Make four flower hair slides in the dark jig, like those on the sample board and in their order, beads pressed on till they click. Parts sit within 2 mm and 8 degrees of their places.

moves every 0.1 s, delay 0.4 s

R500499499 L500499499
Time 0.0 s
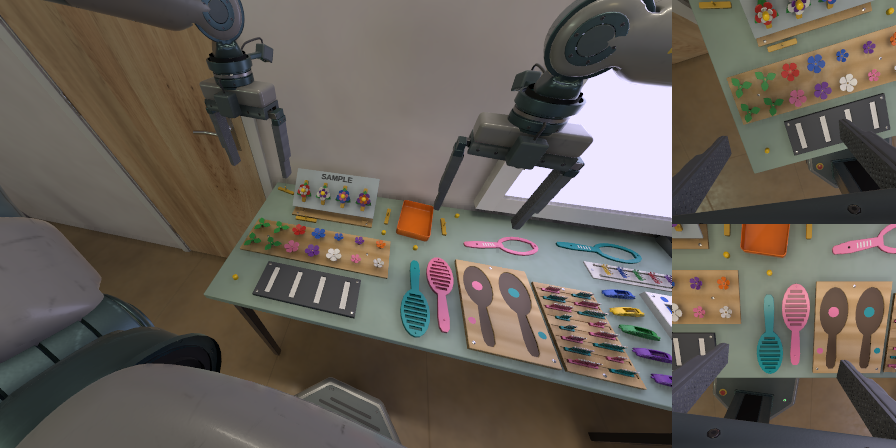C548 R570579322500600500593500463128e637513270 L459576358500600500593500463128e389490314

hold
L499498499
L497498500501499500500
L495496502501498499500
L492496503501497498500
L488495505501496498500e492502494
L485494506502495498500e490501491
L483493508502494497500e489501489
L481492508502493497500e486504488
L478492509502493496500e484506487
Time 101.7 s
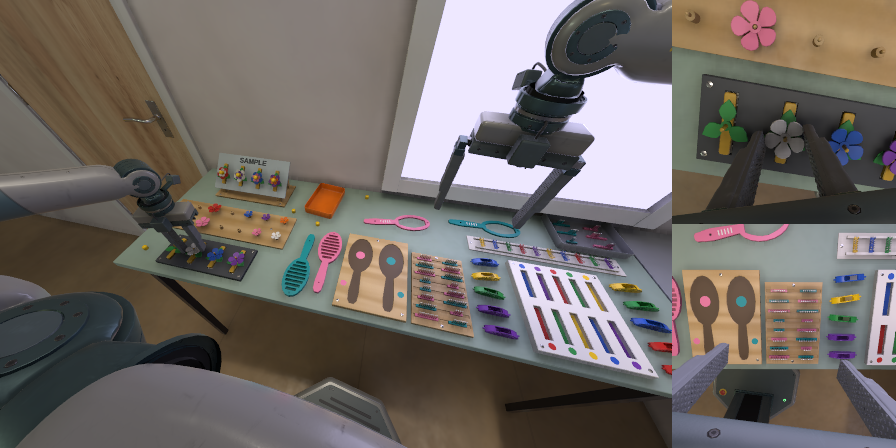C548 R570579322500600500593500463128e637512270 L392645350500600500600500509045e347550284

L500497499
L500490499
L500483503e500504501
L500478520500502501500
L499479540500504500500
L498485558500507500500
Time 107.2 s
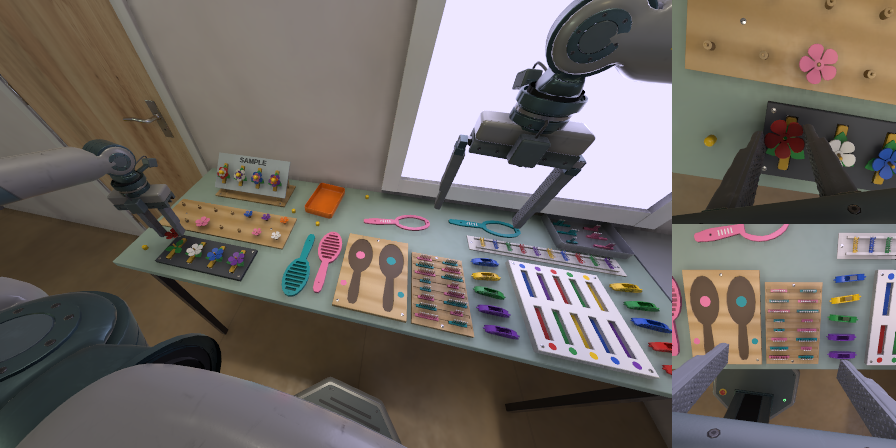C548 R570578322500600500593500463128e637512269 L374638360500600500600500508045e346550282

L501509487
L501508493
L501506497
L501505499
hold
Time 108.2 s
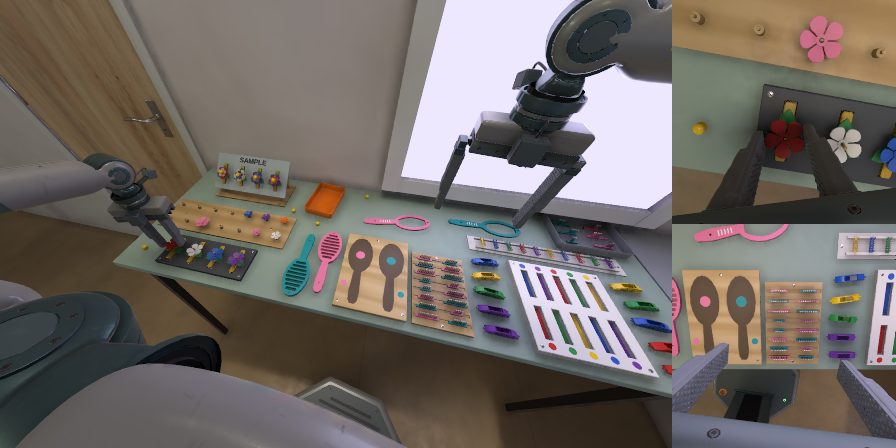C548 R570578322500600500593500463128e637512269 L375643354500600500600500509045e345549279

L501507499
L501508499
L500504499500500500510
L500501499500500500506
hold
hold
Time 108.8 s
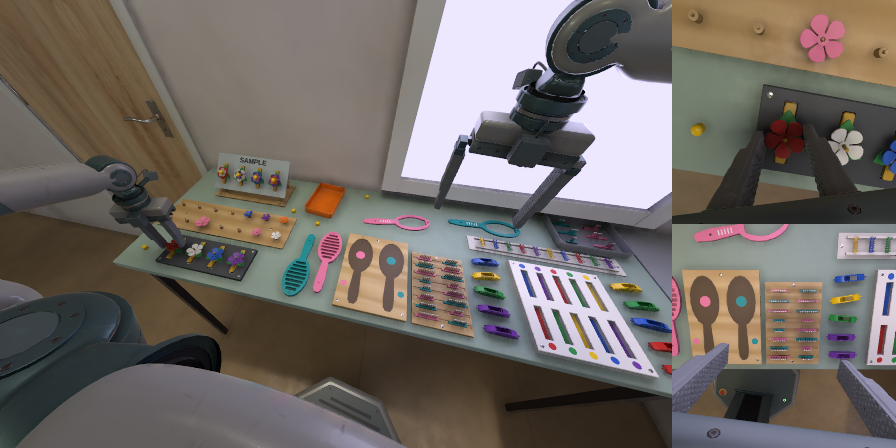C548 R570578322500600500593500463128e637512269 L375645354500600500600500509045e345549279

L501497499
L501491499
L504484500
L517480504
L533479510500501500500
L549484515
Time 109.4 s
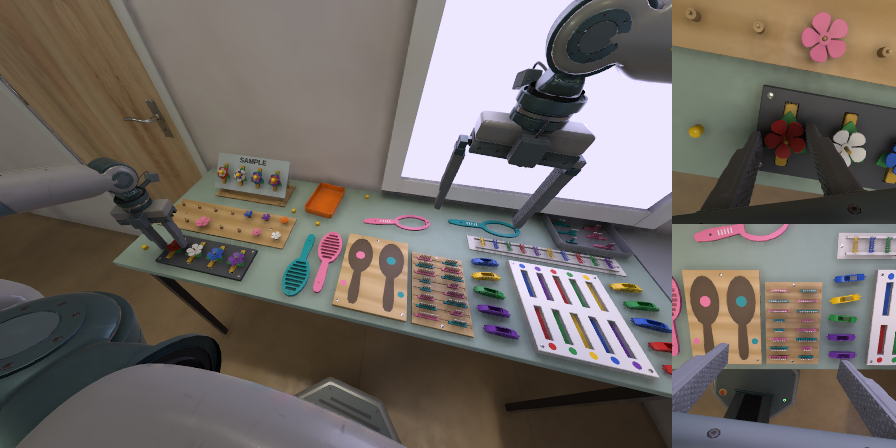C548 R570578322500600500593500463128e637512269 L375645354500600500600500509051e345549279

L559490519500502500500
L563495520500502500500
L565497521500502500487
L565498521500502500500
L565498520500503500500
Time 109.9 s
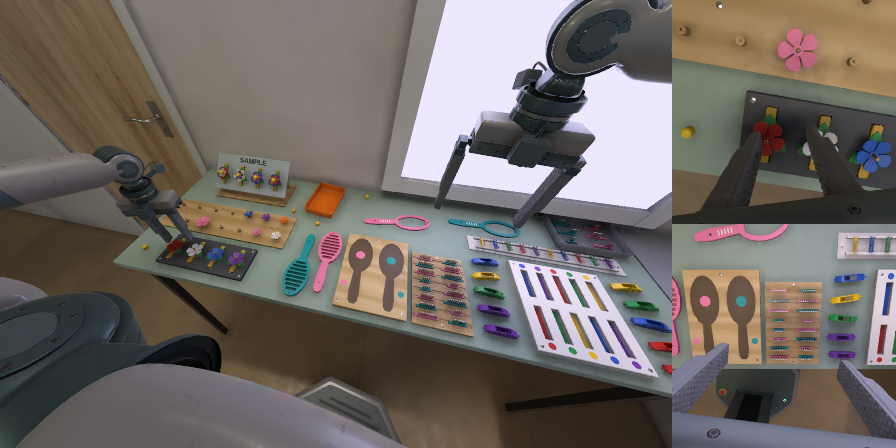C548 R570578322500600500593500463128e638512270 L383639357500600500600500508051e347550283

L565499520e529516551
L565499521501503499500e533514551
L565499521e537513551
L565498521501503500500e539511550
L565498520500503500500
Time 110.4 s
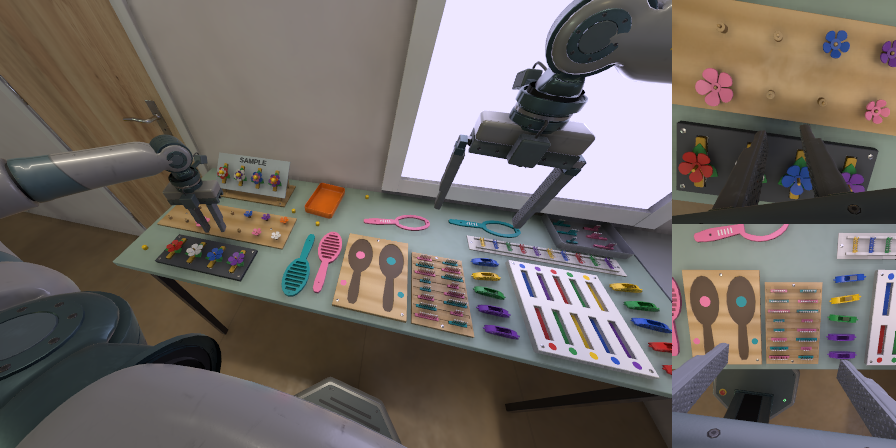C548 R570578322500600500593500463128e637512269 L412638367500600500600500505038e357558307

L564498520
L559498518500502500500
L552499516
L540499512
L528499508
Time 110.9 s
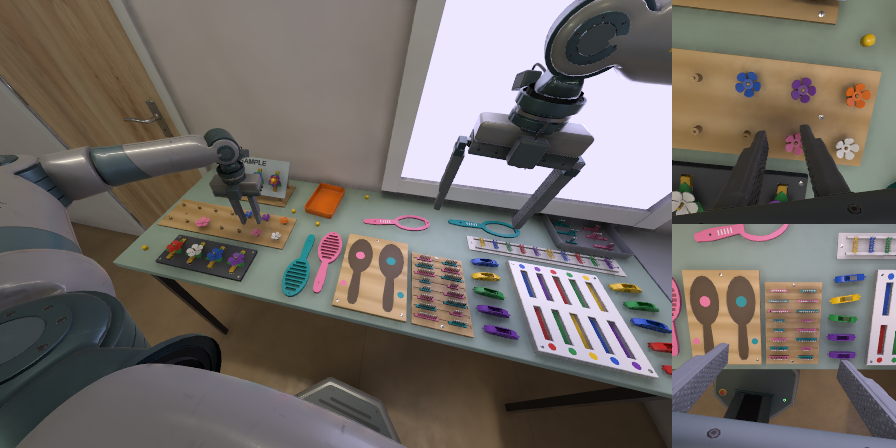C548 R570579322500600500593500463128e637512269 L436638375500600500600500501038e369562323

L515498504
L507498501
hold
hold
L501505499
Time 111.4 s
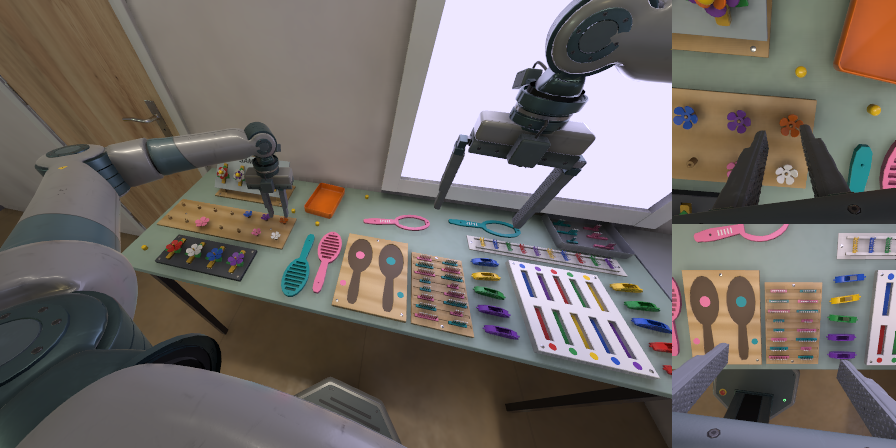C548 R570578322500600500593500463128e637512269 L456638381499600500600501500038e385566337

L501511499
L501516499
L501516499
L500514499
L500510499
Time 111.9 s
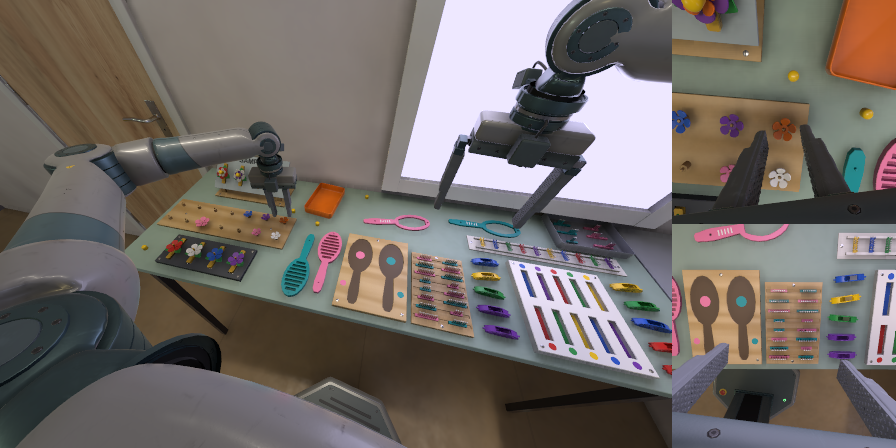C548 R570578322500600500593500463128e637512269 L458639382500600500600500500038e385566337

L500506499
hold
hold
hold
L501498499500500500489
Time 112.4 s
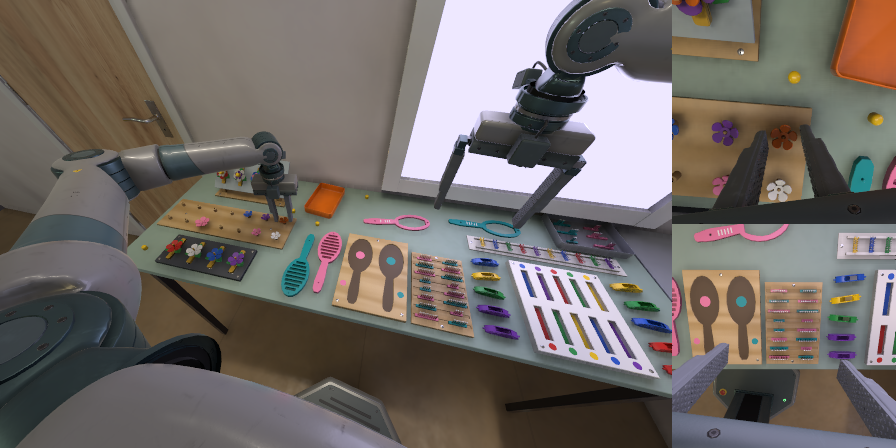C548 R570578322500600500593500463128e637512269 L458645382500600500600500500038e386568337

hold
hold
hold
L500495498
L499487498
L493482490
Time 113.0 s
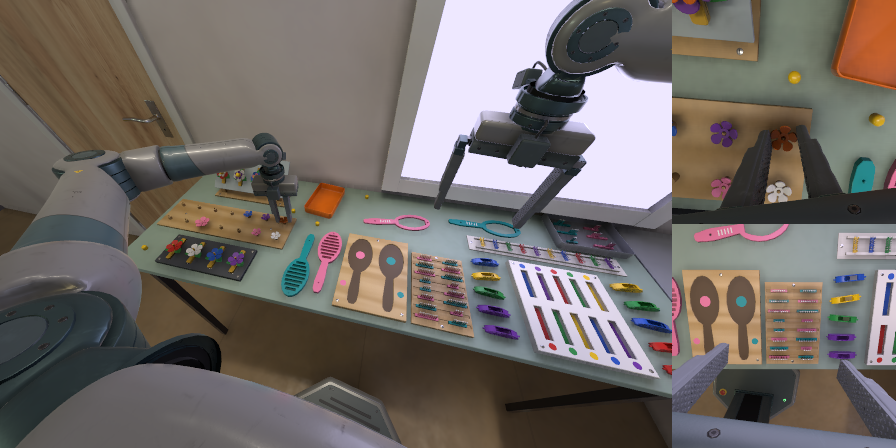C548 R570578322500600500593500463128e637512269 L458645382500600500600500500030e386569337

L481481476501499500500
L469485461501498500500
L459489451500497500500
L455492446500496500500
L454495444499495500500
L456496446499495500500
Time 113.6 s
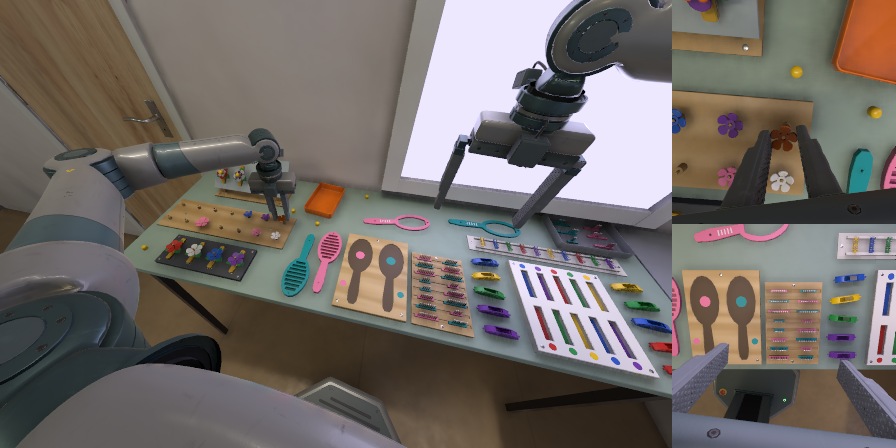C548 R570578322500600500593500463128e637512269 L454641378500600500600500500030e379566332

L460496450499496500500
L467497458
L475497468
L484498479499499500500
hold
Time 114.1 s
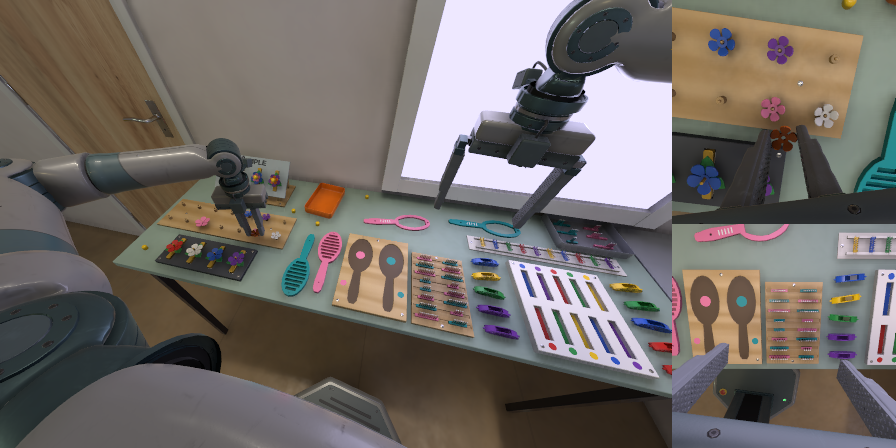C548 R570578322500600500593500463128e637512269 L436638357500600501600500506030e361561313

hold
L500499498
hold
hold
hold
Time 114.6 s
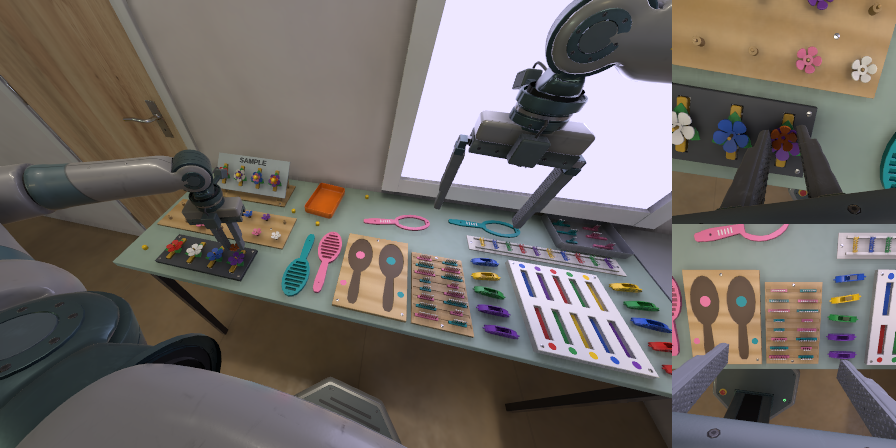C548 R570578322500600500593500463128e637512270 L427638347500600500600500508030e355557304

hold
L501502491
L502505484
L502509483
L501510488
L501510493
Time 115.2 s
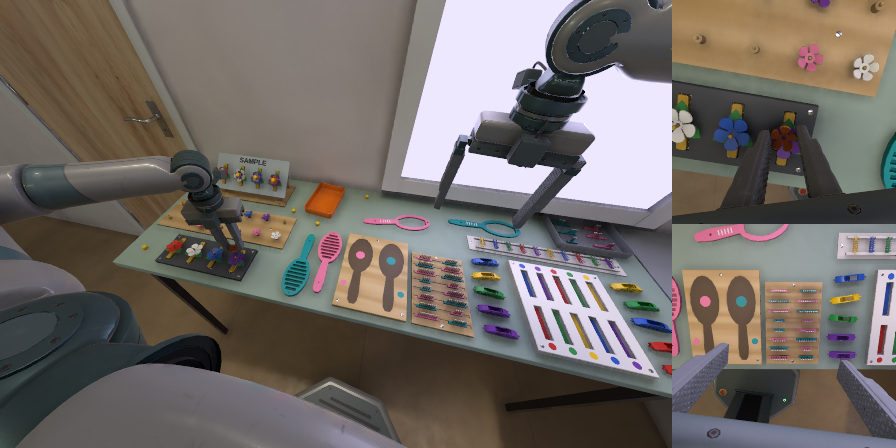C548 R570578322500600500593500463128e637512269 L427638346500600500600500508030e355557303

L500508497
hold
L500502499
hold
hold
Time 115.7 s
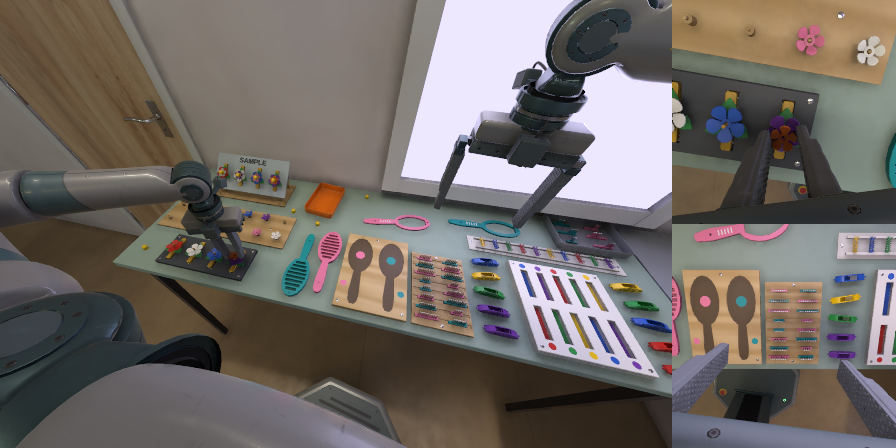C548 R570578322500600500593500463128e637512269 L428642342500600500600500508030e354558302

hold
L501501499
L501504499
hold
L500502499500500500506
hold
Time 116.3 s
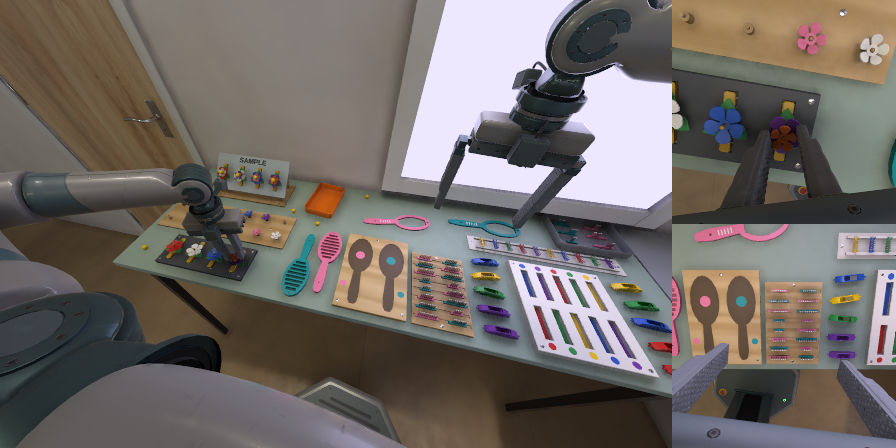C548 R570578322500600500593500463128e637512269 L428643342500600500600500508030e354558302

L500498499
L501492499
L502486501
L506482513501503500500
L510483528501507500500
L515488543500513500500e520507533
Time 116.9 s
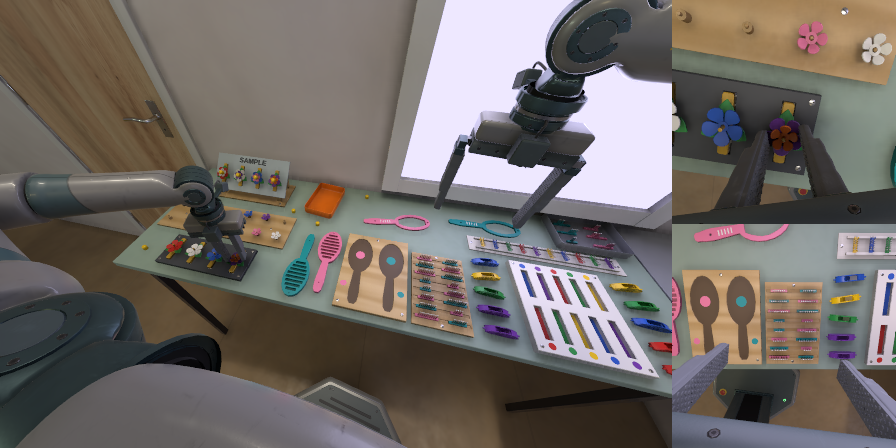C548 R570578322500600500593500463128e637512269 L428644342500600500600500508036e354558302

L518492552500517500500e525507539
L518496551500517501500
L516498545501515501503
L513499533501510500500
L509499523501506500500
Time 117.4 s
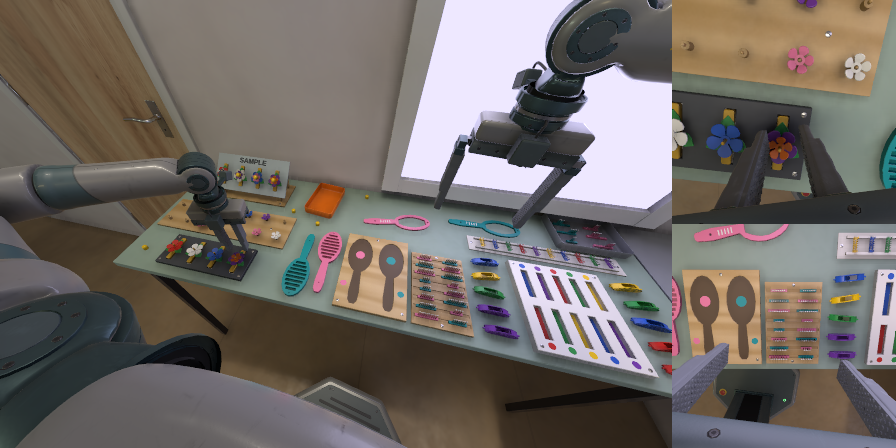C548 R570578322500600500593500463128e637512270 L431639351500600500600500499036e359560311

L505499512
hold
hold
hold
hold
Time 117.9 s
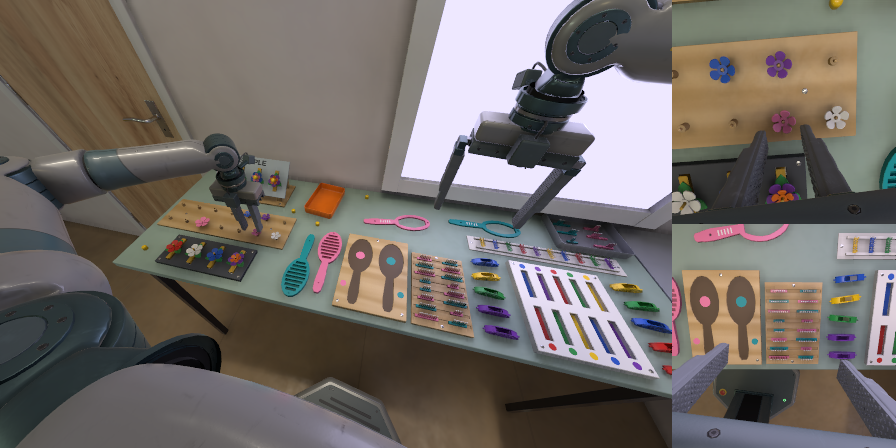C548 R570579322500600500593500463128e637512269 L436638367500600500598500482039e367562320

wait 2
L501508500
L501516500
L501521500
L500518499
L500511499
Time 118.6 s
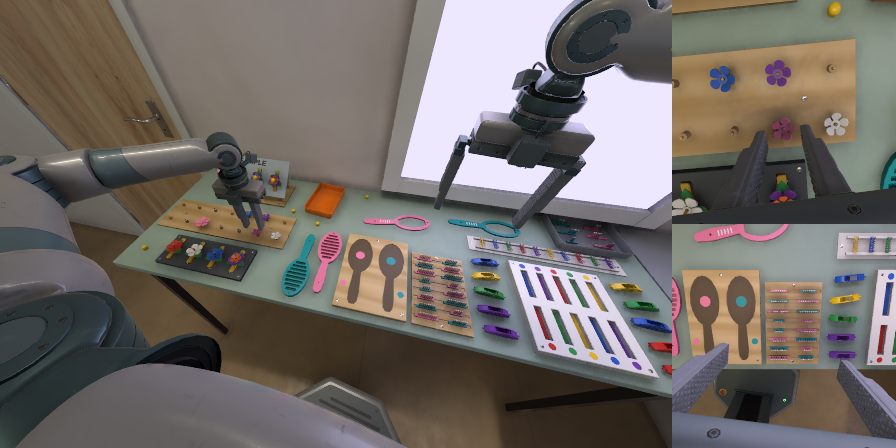C548 R570578322500600500593500463128e637512269 L437639368500600500598500482039e367562320

hold
hold
hold
L500499499500500500489
hold
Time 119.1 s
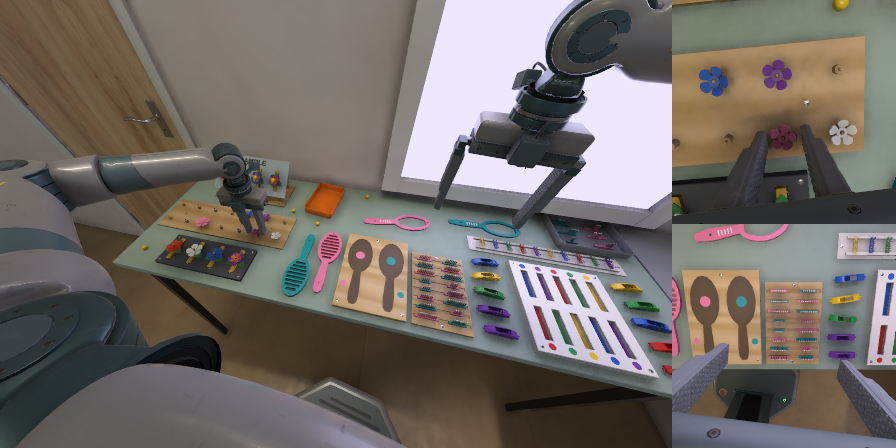C548 R570579322500600500593500463128e637512269 L437645368500600500598500482039e367564321

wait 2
L500497499
L500491499
L498484497
L486481489500497500500
L471482478500493500500
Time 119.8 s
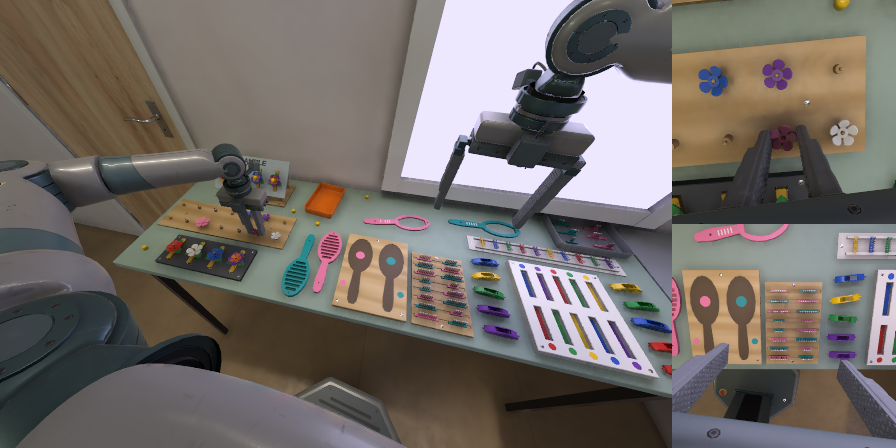C548 R570579322500600500593500463128e637512269 L437646368500600500598500482030e367564321

L456486469500487500500
L449489464500484500500
L450493464500483500500
L455495468500485500500
L465496475500490500500
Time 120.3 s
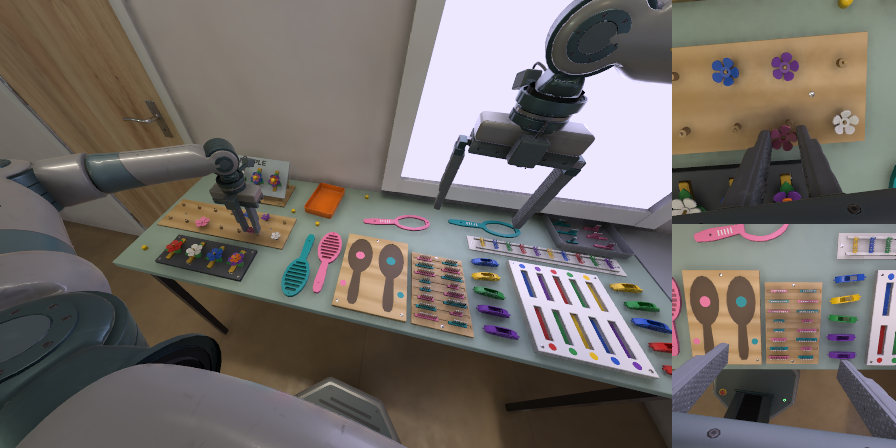C548 R570579322500600500593500463128e637512269 L431640364500600500599500486030e361560313

L475497482500494500500
L486498489
hold
L499499498499500501500
hold
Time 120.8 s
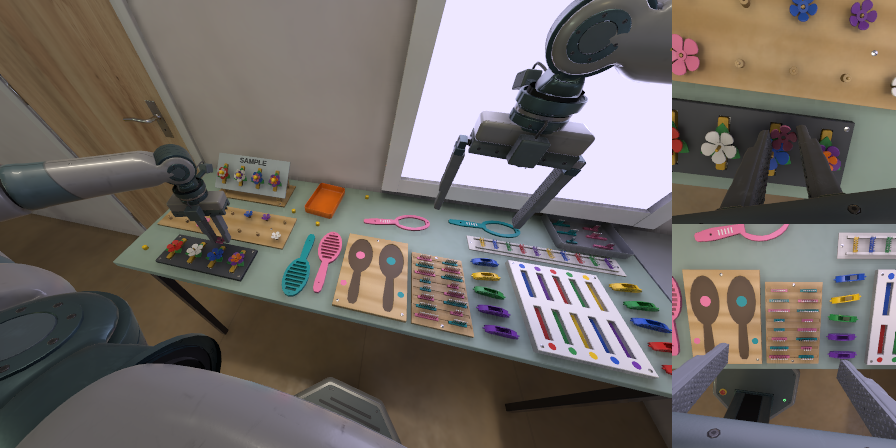C548 R570578322500600500593500463128e637512270 L412638352500600501600500507030e350554294

hold
hold
L500498499
hold
hold
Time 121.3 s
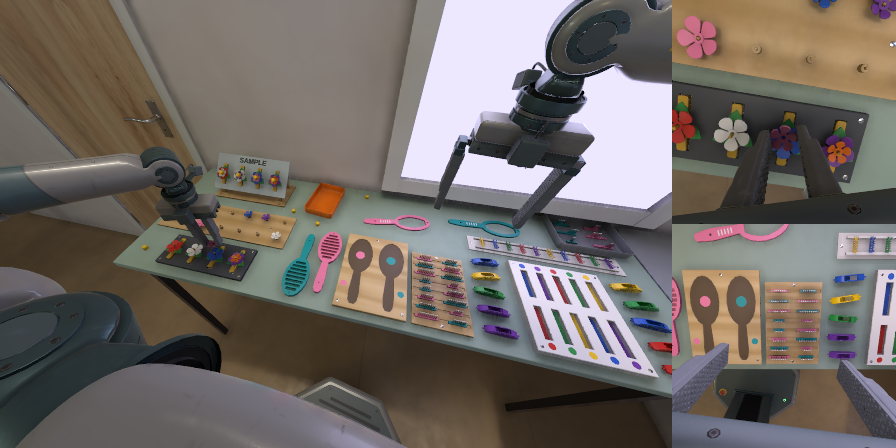C548 R570579322500600500593500463128e637512269 L410638351500600500600500508030e350553293

hold
L501501492
L501503487
L501507484
L502508486
L501509491
L501507495
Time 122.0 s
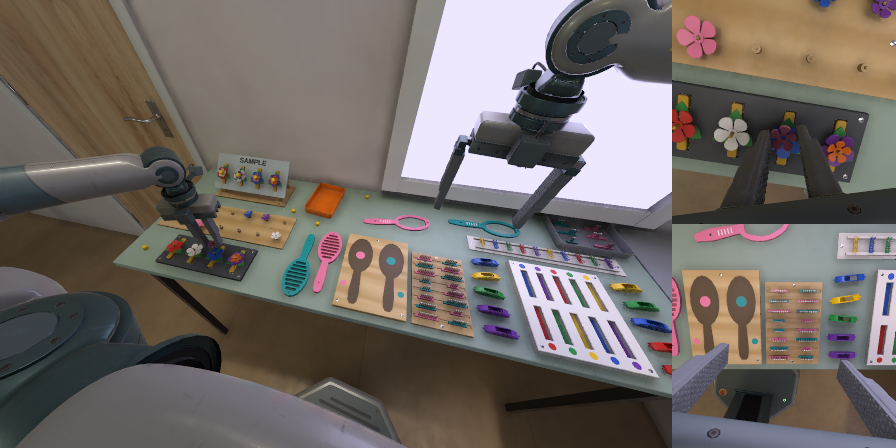C548 R570579322500600500593500463128e637512269 L410638349500600500600500508030e349553292

L500506498
L500505499
hold
hold
hold
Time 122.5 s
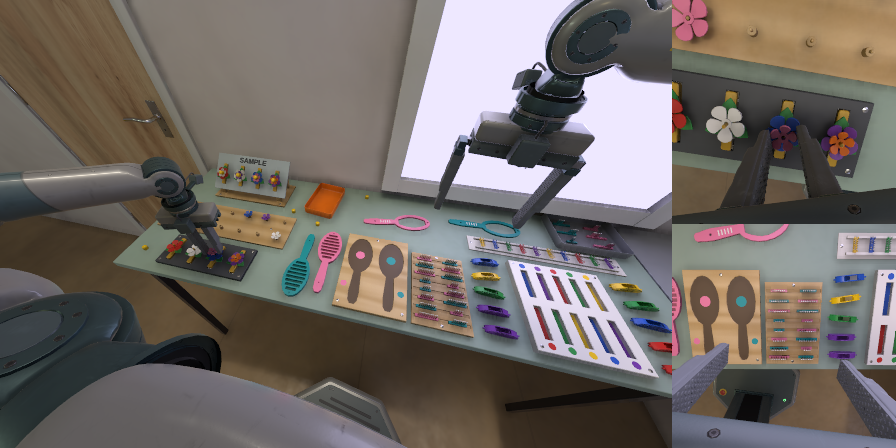C548 R570579322500600500593500463128e637512269 L410642346500600500600500508030e349553291

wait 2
L501502499
L501504499
hold
L501501499501500500506
hold
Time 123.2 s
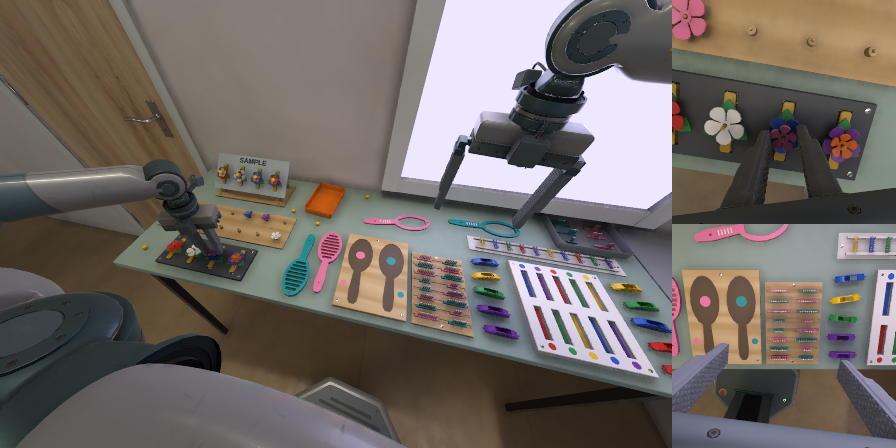C548 R570579322500600500593500463128e637512269 L410643346500600500600500508030e349553291

L500498498
L501491499
L504484501
L520481507
L538483514500501500500
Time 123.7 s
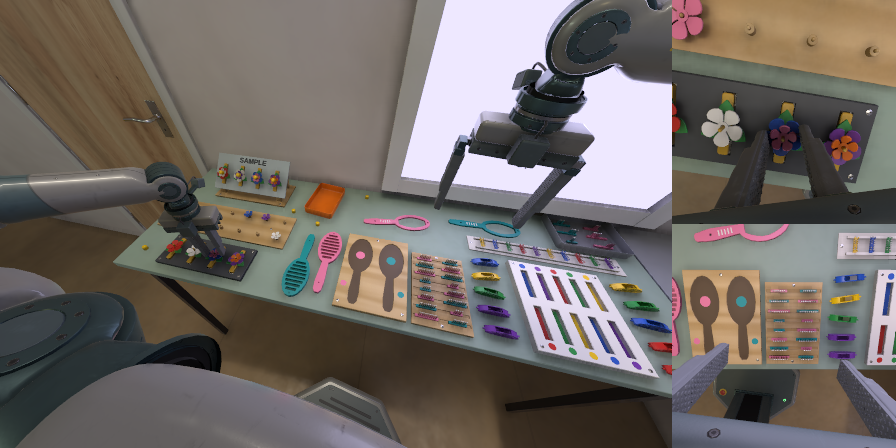C548 R570579322500600500593500463128e637512269 L410644346500600500600500508036e349553292

L554489522500503500500
L562494526500504500500e534520562
L566497528500505500500
L566498527500505500500
L562498525500504500500
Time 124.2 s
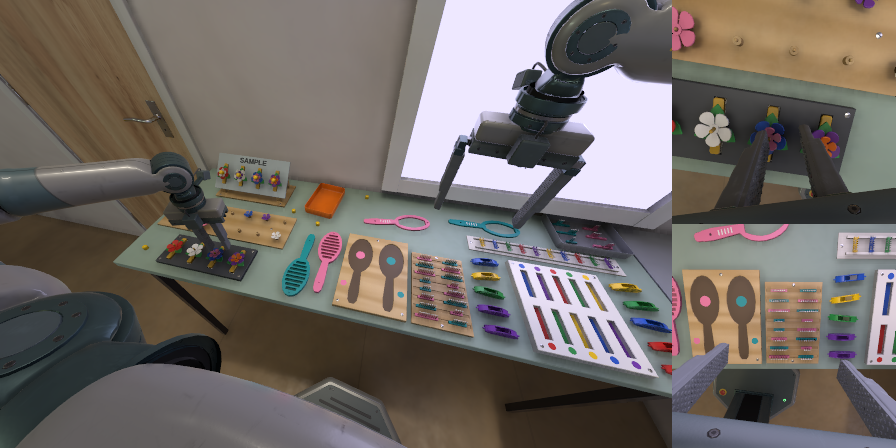C548 R570578322500600500593500463128e637512270 L420638350500600500600500507036e353556300

L556499522500503500500
L543499517
L531499512501502499500
L517499506
hold
